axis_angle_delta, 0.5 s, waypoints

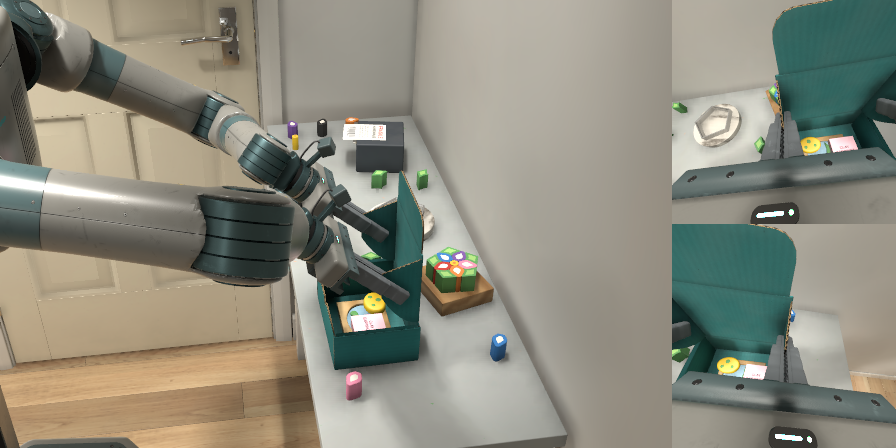R 701 -44 923, 76 8 -65, 10 -99 0, 3. L 684 129 924, 76 8 -64, 10 -100 0, 2. Base. Camera 562 -1091 1777, 3 83 -56, 100 -4 0

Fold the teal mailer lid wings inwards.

right position: -0.2 0.1 -0.1; rotation: 0.19 -0.64 -0.75 1.6; gripper: 0.0
left position: -0.1 -0.1 0.0; rotation: 0.06 -0.63 0.78 2.1; gripper: 0.0
base: 0.0 0.0 0.0
